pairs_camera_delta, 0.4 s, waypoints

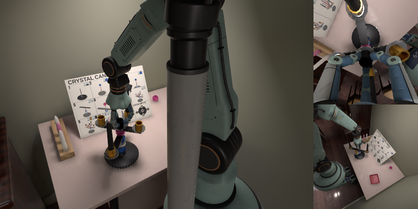R -152 69 825, -7 80 59, 64 49 -59, 23, tips 0 -20 145, 17 9 145, -17 10 145. Base. Camera 769, 7 -80 -59

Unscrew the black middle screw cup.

position x=+0 y=+0 z=+0 rotation rx=-0.4 ry=+5.3 rz=+3.9 grip=+5 thumb thumb_x=+0 thumb_y=-4 thumb_z=+0 index index_x=+3 index_y=+2 index_z=+0 middle middle_x=-3 middle_y=+2 middle_z=+0
